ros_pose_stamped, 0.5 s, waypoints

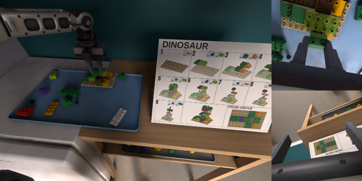R 267 -302 233, 0 0 -100, 0 100 0, 110. L 511 310 95, 0 0 -100, 17 -99 0, 30. Base. Head 15 46. Camera 118 21 434, 67 18 -72, 26 -97 0
right_pose: {position: {x: 0.2673, y: -0.3024, z: 0.2325}, orientation: {x: 0.001, y: 1.000, z: 0.000, w: 0.000}}
right_gripper: {position: 0.1100}
left_pose: {position: {x: 0.5112, y: 0.3098, z: 0.0947}, orientation: {x: 0.996, y: 0.085, z: 0.000, w: 0.002}}
left_gripper: {position: 0.0303}
base: {forward: 0.0000, left: 0.0000, turn_left: 0.000}
head: {pan: 0.260, tilt: 0.801}

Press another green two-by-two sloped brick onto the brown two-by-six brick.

right_pose: {position: {x: 0.2673, y: -0.3025, z: 0.2326}, orientation: {x: 0.001, y: 1.000, z: 0.000, w: 0.000}}
left_pose: {position: {x: 0.5121, y: 0.3091, z: 0.0721}, orientation: {x: 0.996, y: 0.085, z: 0.000, w: 0.002}}
left_gripper: {position: 0.0000}
base: {forward: 0.0001, left: 0.0000, turn_left: 0.000}
